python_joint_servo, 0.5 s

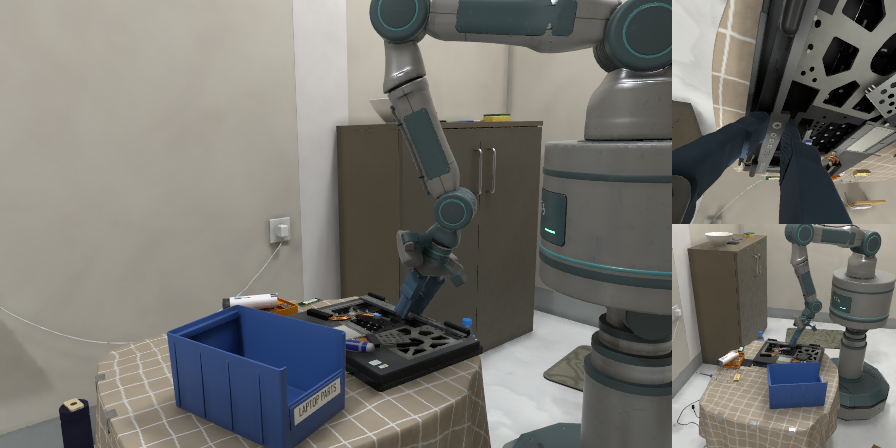R joints 6 75 127 9 -47 34, 429 -70 44, 40 -16 -90, 70 69 19, 20. Torso joints 118. Camera 421 968 420, 14 -97 -18, -99 -14 -3
arm.servo_j([0.107, 1.309, 2.216, 0.152, -0.826, 0.594])
arm.gripper.move(0.020)
torso.move(0.118)

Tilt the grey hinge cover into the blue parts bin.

arm.servo_j([0.108, 1.242, 2.271, 0.151, -0.815, 0.593])
arm.gripper.move(0.016)
